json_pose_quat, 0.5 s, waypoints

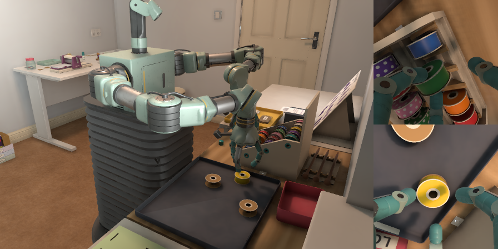R 530 -58 73, 0 5 -100, -5 100 5, 56, tips 0 -36 146, 32 18 146, -31 18 146. L 480 122 105, 37 -9 -92, -93 -7 -37, 47, tips 0 53 147, 19 -9 148, -18 -10 149. Base. Camera 862 -910 594, -51 77 -39, 83 55 1
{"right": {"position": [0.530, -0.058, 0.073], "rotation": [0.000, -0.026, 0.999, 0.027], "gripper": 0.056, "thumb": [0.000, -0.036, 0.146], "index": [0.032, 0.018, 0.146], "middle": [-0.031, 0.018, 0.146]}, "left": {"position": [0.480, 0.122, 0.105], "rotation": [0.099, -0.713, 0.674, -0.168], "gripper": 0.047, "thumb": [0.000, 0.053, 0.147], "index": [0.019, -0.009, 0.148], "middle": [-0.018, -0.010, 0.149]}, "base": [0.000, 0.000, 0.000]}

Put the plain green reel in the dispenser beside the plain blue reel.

{"right": {"position": [0.535, -0.058, 0.065], "rotation": [0.002, -0.018, 1.000, 0.007], "gripper": 0.055, "index": [0.031, 0.018, 0.146]}, "left": {"position": [0.483, 0.122, 0.099], "rotation": [0.100, -0.712, 0.674, -0.168], "gripper": 0.032, "index": [0.014, -0.009, 0.147], "middle": [-0.013, -0.009, 0.147]}}
